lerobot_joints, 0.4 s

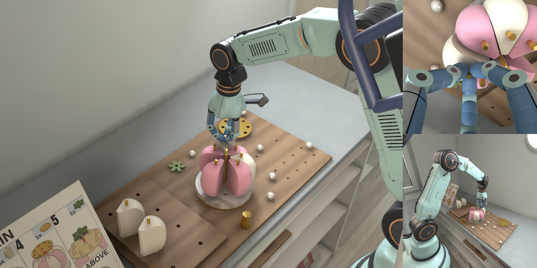R joints 1 17 98 0 57 -105, 476 -7 165, 0 0 -100, -24 97 0, 2, tips 0 -10 146, 8 4 146, -7 4 146. Torso joints 269. Base. Camera -87 742 970, 50 -58 -65, -75 -67 2
{"j1.pos": 0.9, "j2.pos": 17.1, "j3.pos": 98.2, "j4.pos": 0.4, "j5.pos": 56.5, "j6.pos": -105.2, "grip.pos": 2, "thumb_x.pos": 0.0, "thumb_y.pos": -10.2, "thumb_z.pos": 145.8, "index_x.pos": 8.1, "index_y.pos": 4.0, "index_z.pos": 146.1, "middle_x.pos": -7.4, "middle_y.pos": 3.7, "middle_z.pos": 145.9, "t1.pos": 269.2, "forward.pos": 0.0, "left.pos": 0.0, "turn_left.pos": 0.0}

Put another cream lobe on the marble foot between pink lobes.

{"j1.pos": -0.3, "j2.pos": 16.6, "j3.pos": 99.9, "j4.pos": -1.2, "j5.pos": 55.1, "j6.pos": -104.4, "grip.pos": 0, "thumb_x.pos": 0.0, "thumb_y.pos": 2.0, "thumb_z.pos": 139.6, "index_x.pos": -6.2, "index_y.pos": -5.6, "index_z.pos": 136.1, "middle_x.pos": 6.7, "middle_y.pos": -4.9, "middle_z.pos": 136.1, "t1.pos": 269.2, "forward.pos": 0.0, "left.pos": 0.0, "turn_left.pos": 0.0}
